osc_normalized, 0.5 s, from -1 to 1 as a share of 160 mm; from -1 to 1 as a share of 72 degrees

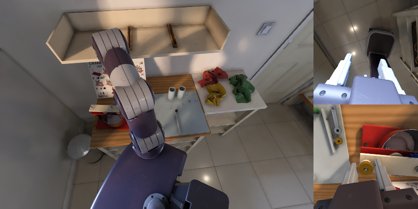R 294 -379 193, -1 -1 -100, 80 61 -1, 38. L 261 249 293, 0 0 -100, 0 -100 0, 60. Base. Head -67 58. Camera -31 -64 901, 21 -49 -85, -92 -40 0

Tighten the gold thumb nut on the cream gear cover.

[0.000, 0.001, 0.002, 0.000, 0.001, -0.095, 0.48, 0.000, 0.000, 0.000, 0.000, 0.000, 0.000, -0.28, 0.000, 0.000, 0.000, 0.000, 0.000]
